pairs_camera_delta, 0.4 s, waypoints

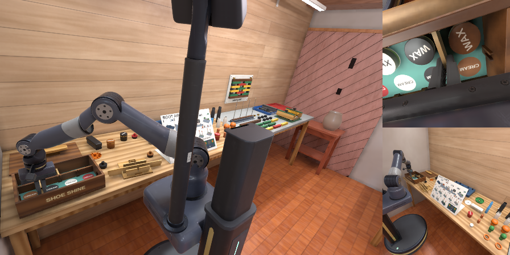R -628 268 817, -13 91 39, -73 18 -66, 5. Base. Camera 688, 12 -91 -39

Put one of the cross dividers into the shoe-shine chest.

position x=-1 y=+5 z=+2 rotation rx=+0.0 ry=+0.0 rz=-0.1 grip=-5 | base forward=+0 left=+0 turn_left=+0.0
